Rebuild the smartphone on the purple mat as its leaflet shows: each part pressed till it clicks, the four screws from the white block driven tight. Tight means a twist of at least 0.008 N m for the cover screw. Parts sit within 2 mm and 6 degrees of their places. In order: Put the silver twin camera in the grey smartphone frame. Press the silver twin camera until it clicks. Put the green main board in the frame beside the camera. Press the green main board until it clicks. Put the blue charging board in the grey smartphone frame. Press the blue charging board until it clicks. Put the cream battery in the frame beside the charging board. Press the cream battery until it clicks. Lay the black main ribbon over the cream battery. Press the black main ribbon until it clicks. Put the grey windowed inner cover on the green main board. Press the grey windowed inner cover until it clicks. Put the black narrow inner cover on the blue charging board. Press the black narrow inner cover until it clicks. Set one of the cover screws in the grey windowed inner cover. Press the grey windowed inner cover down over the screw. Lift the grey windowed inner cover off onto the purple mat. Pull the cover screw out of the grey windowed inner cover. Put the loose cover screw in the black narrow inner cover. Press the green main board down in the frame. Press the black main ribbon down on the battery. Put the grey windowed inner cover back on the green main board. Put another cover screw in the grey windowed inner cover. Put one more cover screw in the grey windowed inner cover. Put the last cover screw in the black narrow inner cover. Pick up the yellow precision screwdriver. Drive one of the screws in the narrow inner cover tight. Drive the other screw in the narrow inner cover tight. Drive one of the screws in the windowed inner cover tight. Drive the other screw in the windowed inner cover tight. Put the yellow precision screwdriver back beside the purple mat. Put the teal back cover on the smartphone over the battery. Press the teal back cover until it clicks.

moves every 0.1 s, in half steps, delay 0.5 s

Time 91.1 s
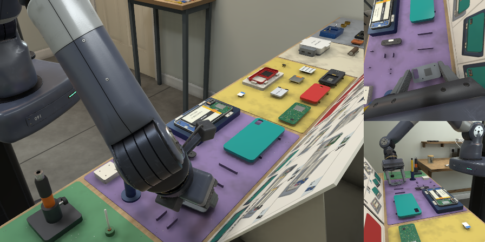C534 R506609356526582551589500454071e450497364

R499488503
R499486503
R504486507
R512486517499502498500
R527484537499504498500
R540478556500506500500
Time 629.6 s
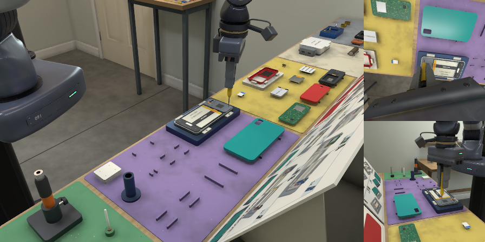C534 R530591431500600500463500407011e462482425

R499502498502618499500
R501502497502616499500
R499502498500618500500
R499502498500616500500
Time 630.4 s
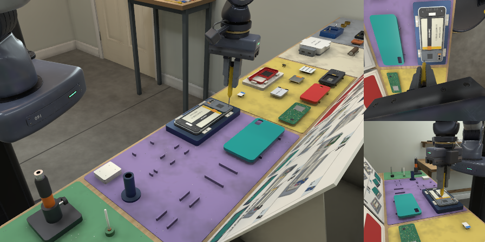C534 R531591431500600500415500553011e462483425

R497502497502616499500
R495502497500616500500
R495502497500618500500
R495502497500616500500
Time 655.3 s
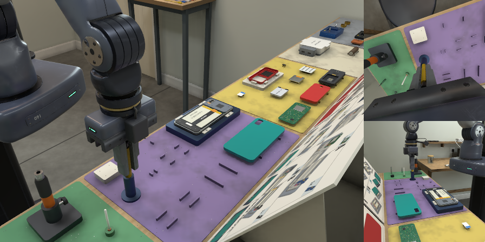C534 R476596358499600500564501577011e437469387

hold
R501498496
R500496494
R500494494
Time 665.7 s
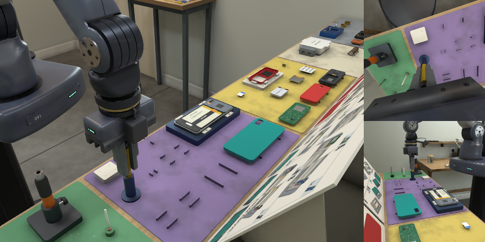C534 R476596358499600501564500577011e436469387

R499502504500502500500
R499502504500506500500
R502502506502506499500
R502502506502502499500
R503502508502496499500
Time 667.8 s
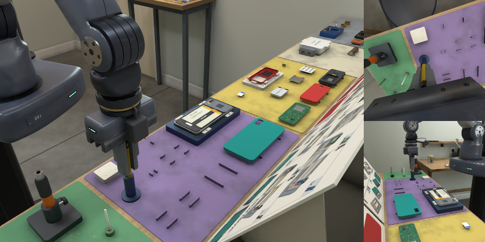C534 R476596358499600500563501577011e436469387

hold
hold
hold
R499492503
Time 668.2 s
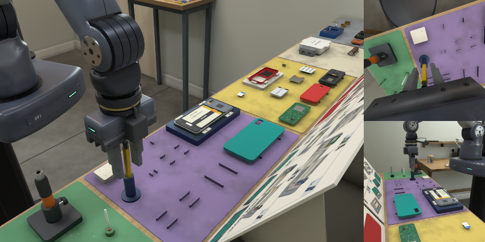C534 R476596358499600500563501577038e436469387

R499484503502502499500
R501476502
R500468500
R498460501
R498458501
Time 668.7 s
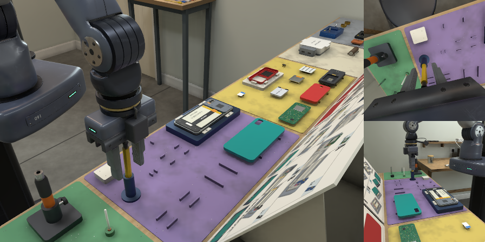C534 R476596358499600500563501577040e436469387

R498458501
R500460500500502500500
R503466501503506501500
R508472506503514503540
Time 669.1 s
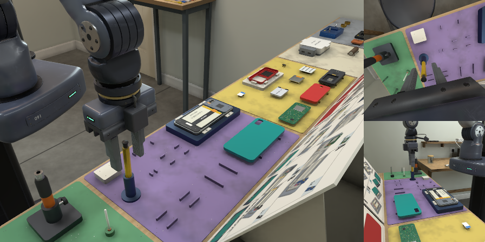C534 R476590358499600501564500577040e434467389

R525472517509534508540
R548470530516552511540
R572480546519558513537
R591492558521560512500
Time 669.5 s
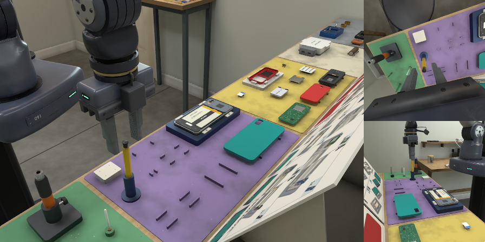C534 R476581358499600501565500576040e429463393

R597508565521556508500
R599518564520550504500
R600526566518548503500
R600532566517548501500
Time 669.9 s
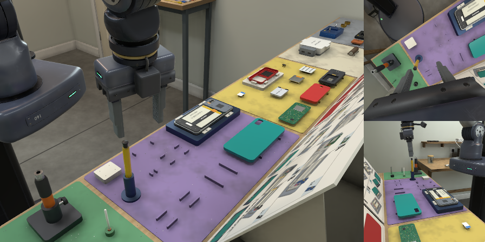C534 R485575363494599511585499553068e431464394

R597540563518546498500
R594546562520546496500
R592552560518550492500
R588558557518556490500
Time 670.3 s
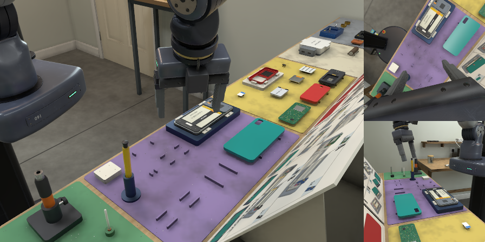C534 R506577378496596528599500515091e444472392

R575564547520558489500
R558564536519556487500
R534552520515544489500
R515532508508528491500
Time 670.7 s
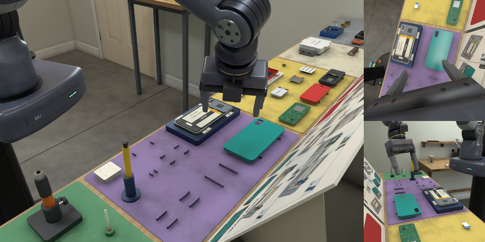C534 R528586392508591541598501479091e457483393

R504514501
hold
R497500499
hold
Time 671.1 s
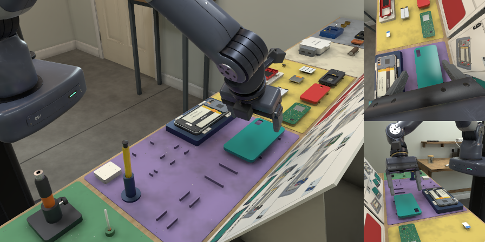C534 R543600402532584545581501441091e465492395

hold
hold
R497502499
R497508499
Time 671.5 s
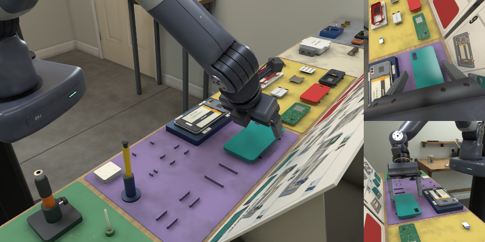C534 R544603403538582544576500435091e466494395

R497516497502500499500
R497520497
R497518497
R497514499
R497508499
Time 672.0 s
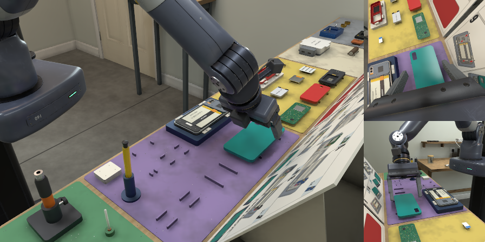C534 R544604403538582543576500435091e467494395

R497504499
hold
hold
R498498501500500500493
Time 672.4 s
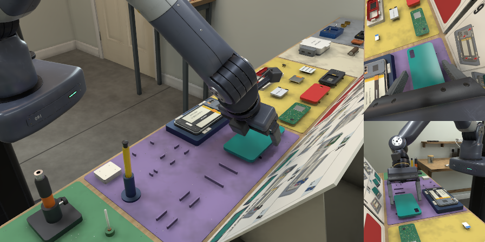C534 R544608402538581544576500435091e468497394

hold
R500498500500500500493
hold
R497498499500500500493
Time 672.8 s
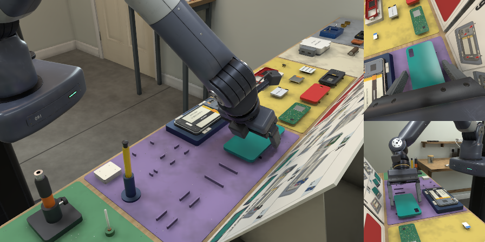C534 R544609402538581544576500435091e469498393

hold
R498498501500500500493
R498498501500500500504
hold
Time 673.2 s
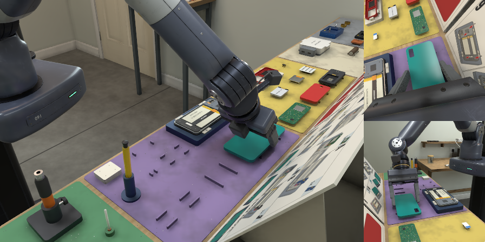C534 R544609402538581544576500435079e469498393

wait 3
R498496501
R498492501
R498488501
R497486499
R491484503
R478480509
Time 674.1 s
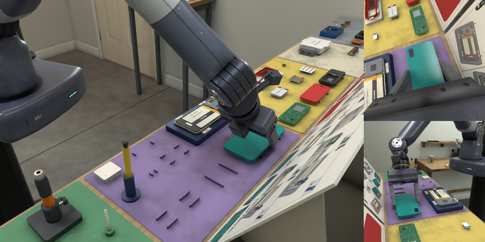C534 R544609402538581544576500435078e469498393

R457474523
R435468534
R418474544
R407484550
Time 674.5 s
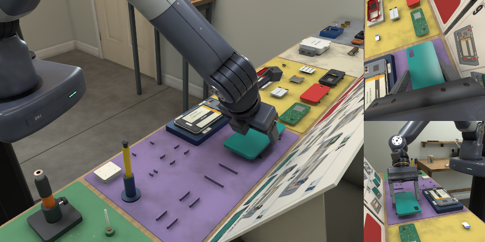C534 R544607402538581544576500435078e468496394

R408496547
R417504542
R442510530
R466510518
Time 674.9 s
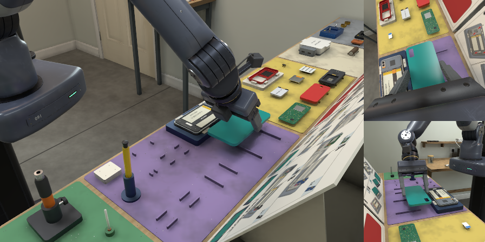C534 R533601408538581544575500434078e463488396

R485506507
hold
hold
R498498501
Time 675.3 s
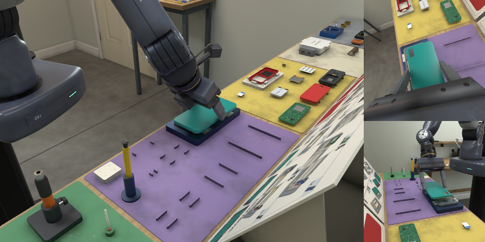C534 R514601418538581544576500434078e455478401

hold
hold
hold
hold
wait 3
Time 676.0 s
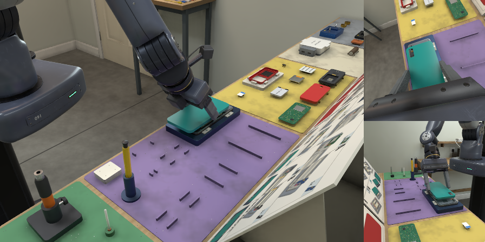C534 R512602419538581544576500435078e455477402

hold
R501500502
R504502507
R508504512
R511504515
R511504515
R511504513
R507504508
R503504503
hold
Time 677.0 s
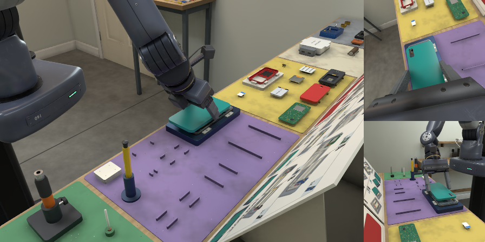C534 R513603421538581544576500435078e456478403

R498498501
hold
hold
hold
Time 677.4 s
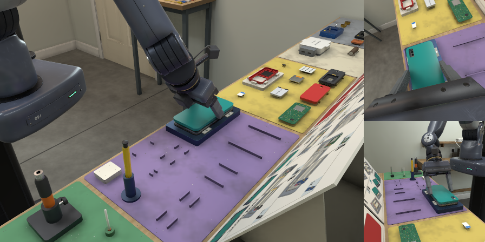C534 R515604424538582544576500435078e458480405

hold
hold
R497500499
hold
hold
R497498499
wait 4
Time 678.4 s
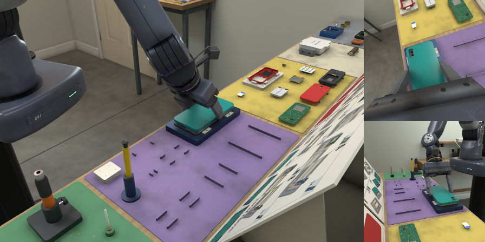C534 R516604424538581544576500435078e458480405

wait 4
R497498499
hold
R497500499
R499504498
R499506498
hold
R498502501
hold
hold
R498498501501502502500
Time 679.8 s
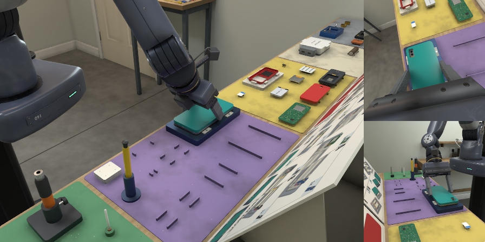C534 R516605423538581544576500435078e458480405

hold
hold
R498498501500502500514
R498498501500502500506
